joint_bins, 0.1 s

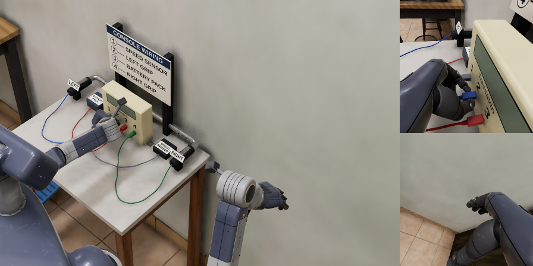R joints 39 73 -30 96 45 -116 19, 521 -281 425, 0 0 -100, 100 0 0, 96, tips 15 -12 123, 21 106 124, 4 106 125, -13 107 122, -28 104 102. L joints 36 44 -46 44 -21 -56 131, 652 498 61, 63 13 -76, 19 -98 0, 4, tips 14 -34 123, 16 -61 125, 6 -45 63, -10 -43 56, -22 -42 51. Torso joints 616. Base. Camera -234 -809 1662, 49 48 -73, 73 -68 4

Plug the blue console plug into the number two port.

128 128 128 128 128 128 128 255 128 128 128 128 128 128 128 128 128 128 128 128 128 128 128 129 128 128 130 128 127 127 24 128 131 128 128 126 128 128 128 128 128 128 128 128 128 128 128 128 128 128
